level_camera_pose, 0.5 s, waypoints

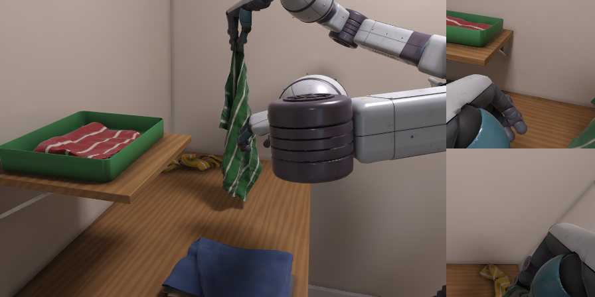R 49 99 1278, -6 100 6, -65 -9 75, 0, tips 21 47 154, 31 63 155, 6 60 154. L 114 359 1074, -12 79 60, 98 0 20, 40, tips 21 -28 153, 30 -88 154, 6 -88 155. Base. Camera 669, 1 33 94, 100 -4 0
R512525570494600506435491575000t500500500i500500500m500500500 L529590519488579560598500520040t500500500i500500500m500500500 B500500500

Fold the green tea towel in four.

R512524570493600506426491567000t502516494i498487495m500496498 L528590519490578561598499518040i500501500
